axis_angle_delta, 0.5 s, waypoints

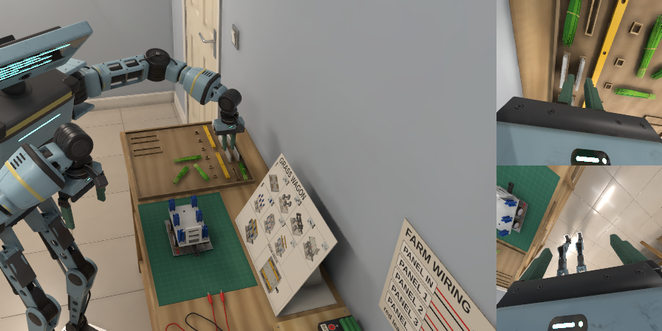R 458 -195 330, 0 0 -100, 0 -100 0, 110. L 477 586 64, 0 0 -100, -74 -67 0, 20. Base. Camera 1216 -944 1220, -32 74 -59, 91 42 5

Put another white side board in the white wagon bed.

right position: 0.0 0.0 0.0; rotation: -0.80 0.53 0.29 0.1
left position: 0.0 0.0 -2.4
base: 0.0 0.0 0.0
